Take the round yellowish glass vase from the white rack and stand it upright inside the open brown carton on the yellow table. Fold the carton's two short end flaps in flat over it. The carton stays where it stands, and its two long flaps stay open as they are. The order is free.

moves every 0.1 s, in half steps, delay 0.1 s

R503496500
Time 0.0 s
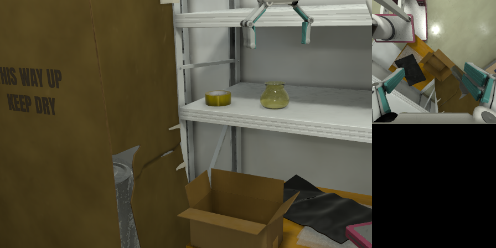C516 R551526487500600500402500479120e633493481

R505500506502500501500
R506504519504500501500
R511510543507502500500
R517518569512504501500
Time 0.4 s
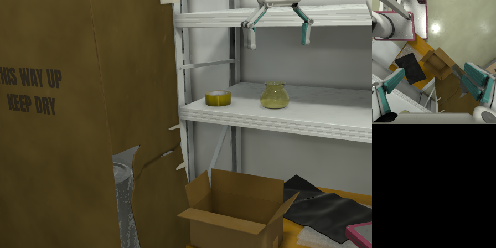C516 R551527491500600502402500479120e634493480

R522526588516504502500
R523528598518504503500
R523528604519504501500
R523528604519504501500
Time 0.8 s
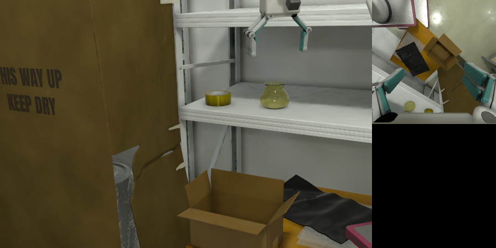C516 R555533511499599513402501482120e638492480

R523530604520504503500
R525530605520504503500
R525528605519504501500
R524530606519504501500
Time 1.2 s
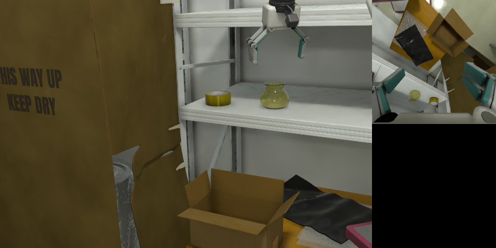C516 R560539531499597525401503485120e641492481

R522530603520502503500
R523528604520502503500
R523528604520504503500
R522528603520504503500
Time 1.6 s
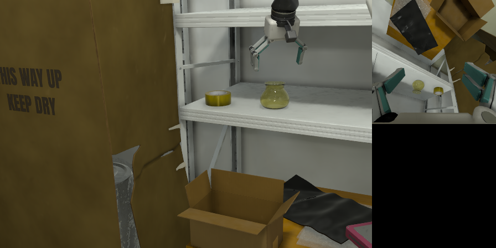C516 R565547557498592539401504488120e640492484

R523530604520504503500
R524530606519504504500
R522530605519504504500
R522528605520504503500
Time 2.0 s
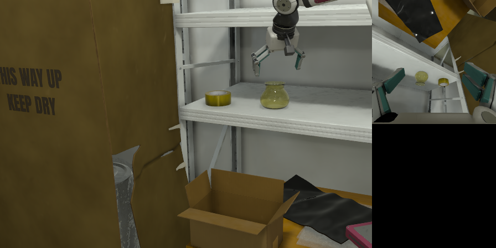C516 R570555580498586552400503491120e638493490

R522528603520504503500
R523528604520504503500
R523528604520502503500
R522528605520502503500
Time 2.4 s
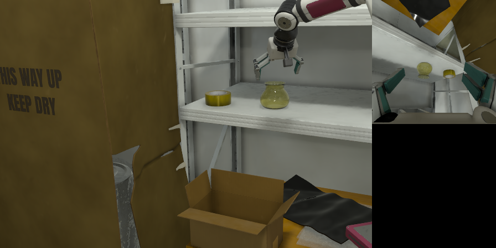C516 R575562603499578563400503495120e633496499

R522528603520504503500
R521528604520504503500
R522528605520504503500
R522528605520504503500
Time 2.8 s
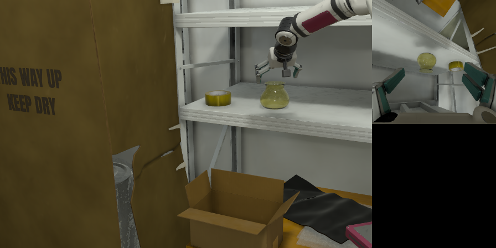C516 R580569626500568573400502498120e628501510

R522526603520502503500
R522528605520504503500
R520526599520504503500
R518524590519502501500
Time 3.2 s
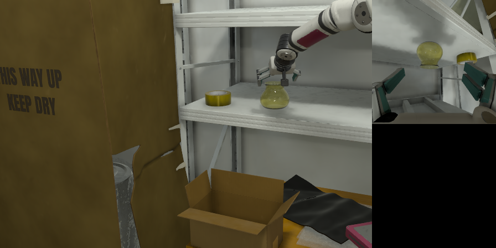C516 R585576649502558581400501501120e621510523

R514516572516502502500
R507508548
R502502524506500502500
R501498508504500501500
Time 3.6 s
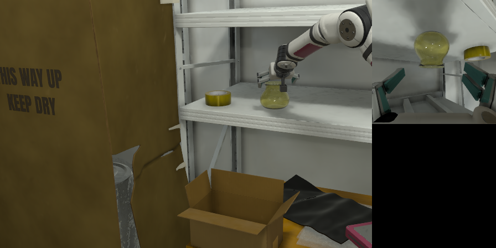C516 R587580663503551586400500503120e615519532

hold
hold
hold
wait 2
R502492497
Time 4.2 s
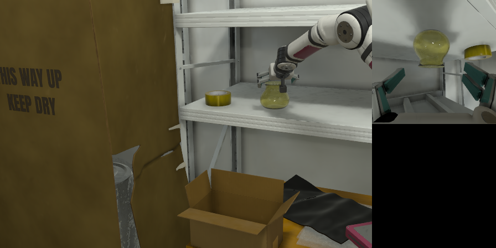C516 R587580664502550587400500503120e614520532

hold
hold
hold
R507500510499500502500
R510504524497500500500
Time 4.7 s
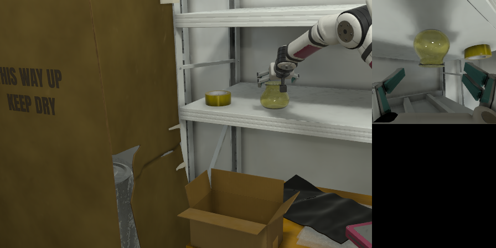C516 R587580664502550587400500503120e614520532

R513510539493500500500
R512512548493500500500
R513510554493500500500
R506508546494498501500
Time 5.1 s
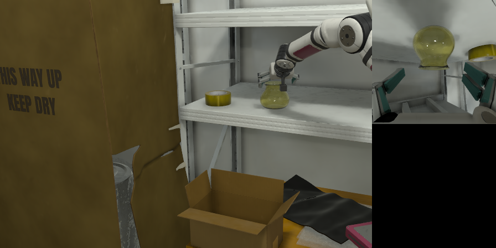C516 R589583672503554584400500503120e619526541

R507504538496498502500
R504502528496500502500
R501498516
hold
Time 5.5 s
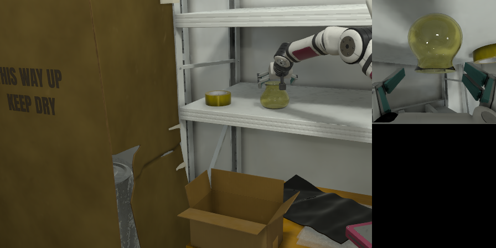C516 R590585680502557582400500503120e623535551

hold
R501494498501500498460
R501496498500500500460
R501496496500500500460
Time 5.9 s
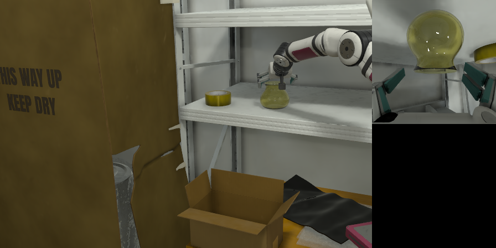C516 R590585682502557582400500503117e623536551

R502496497500500500460
R501496498500500500490
R501496498500500500490
R501496498500500500490
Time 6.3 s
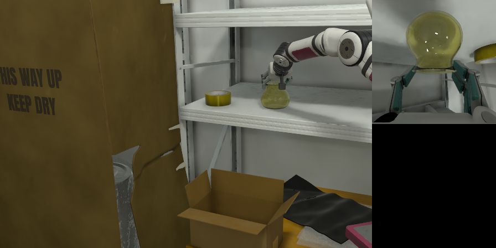C516 R590585682502558582400500503083e623536551

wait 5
Re492500494
Re484500491
R500496497e480502493
Re481502491
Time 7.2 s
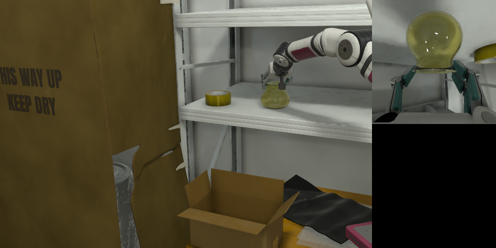C516 R590585682502558582400500503083e621536551

R498488496500498500500
R496480492
R488476476502490501500
R472484457502480501500
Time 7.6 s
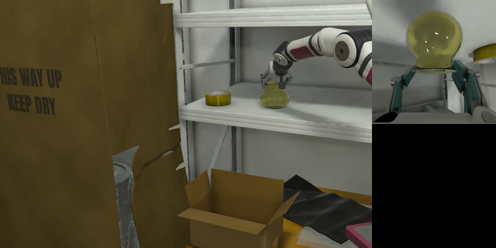C516 R590584681502558582400500502083e619535549

R459488438500472500500
R447492424500468500500
R446492418500464500500
R442494416500462500500
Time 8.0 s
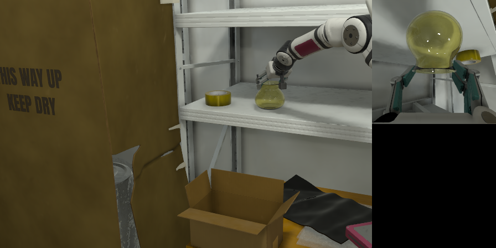C516 R581582669486557581401500483083e622524541

R444494417500462500500
R444494417498462499500
R446496418498464499500
R447496417499464502500
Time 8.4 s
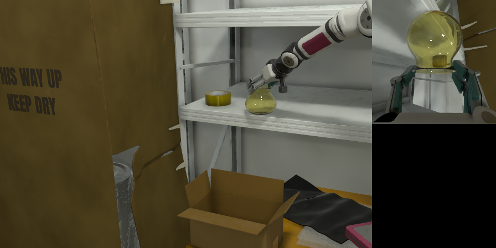C516 R570582653467557575408500460083e631515535

R449498413499468502500
R454500410500474500500
R455502403500480500500
R458506398500486500500
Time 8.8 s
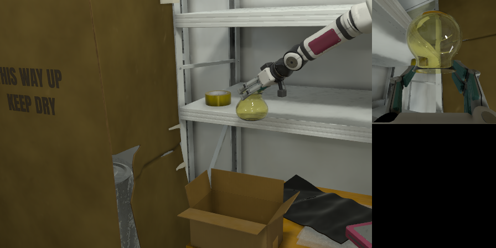C516 R557583632448557564422500437083e639510531

R461508397500490500500
R463508398500490500500
R464508400498488499500
R464508400498488499500
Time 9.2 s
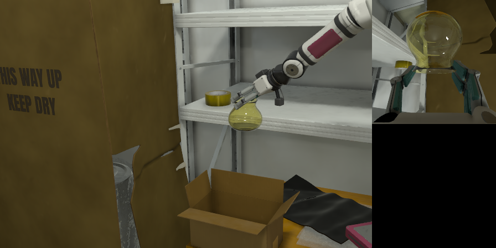C516 R548585610442557559429500430083e633503518

R462508396500490500500
R462508396500490500500
R464510400500488500500
R464510400500488500500
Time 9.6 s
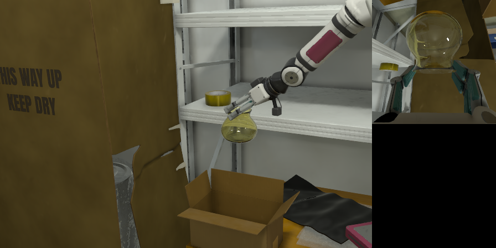C516 R540588588438557553435500424083e627499505

R464508397500490500500
R463508394500490500500
R462508396500488500500
R464508397498488499500
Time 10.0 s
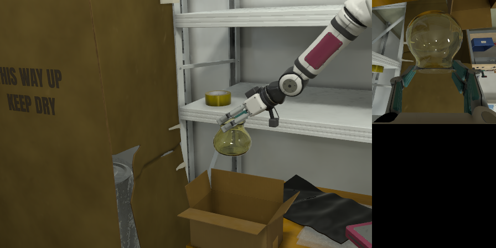C516 R532591566434557548441500419083e623498494

R464512400498488499500
R464514400500488500500
R473530418500490500500
R482546443500494500500
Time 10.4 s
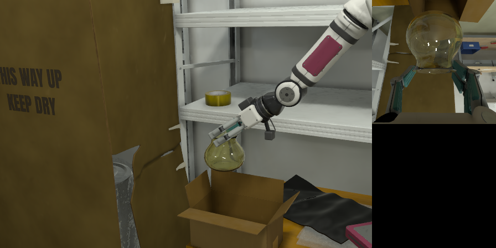C516 R524595544430558542449500414083e620497486

R491560469
R498564486500498500500
R502552497e460522525
R503534500e473516520
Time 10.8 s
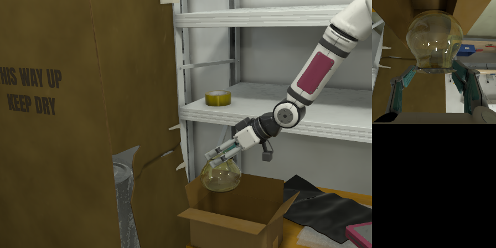C516 R521608536429557540451500413083e610501486

R501516498e486510509
hold
hold
hold
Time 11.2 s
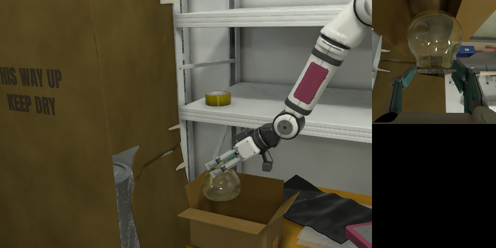C516 R520613536429558540451500413083e606504488

R503506502
R504520508
R504542515
R505560521502502501500
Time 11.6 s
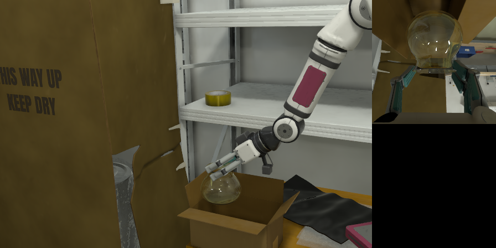C516 R521616537429558540451500413083e604505490

R503574520
R501578513
R500578507
R500574503
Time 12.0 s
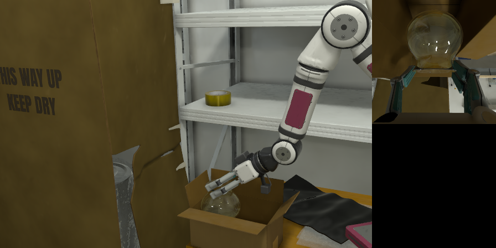C516 R520634541429557541451500413083e592515497

R500556500
R500542500
R501528498
R504522498
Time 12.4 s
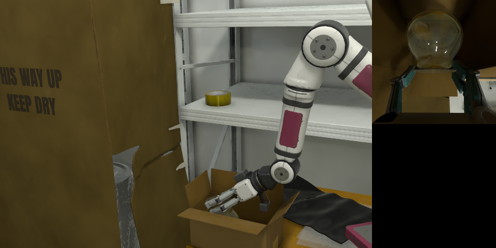C516 R520647542429557541451500413083e583526501

R504516498
R503514500
hold
R501506498498500499500
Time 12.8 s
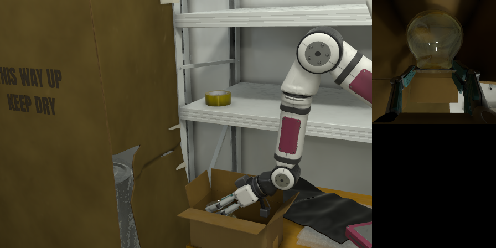C516 R520650541428557541451500413083e580530502

hold
hold
R500506497498500499511
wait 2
R503496500
